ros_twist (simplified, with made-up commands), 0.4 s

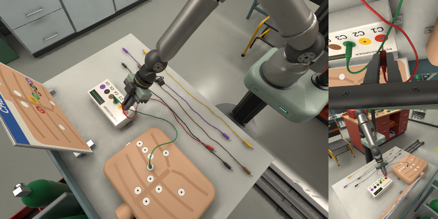R 636 -322 101, 63 -11 -77, 18 98 0, 11. Camera 766 24 741, -32 -32 -89, -74 67 2

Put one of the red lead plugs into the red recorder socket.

twist: {linear: {x: 0.001, y: -0.001, z: -0.014}, angular: {x: 0.01, y: 0.00, z: -0.01}}
gripper: {position: 0.000}
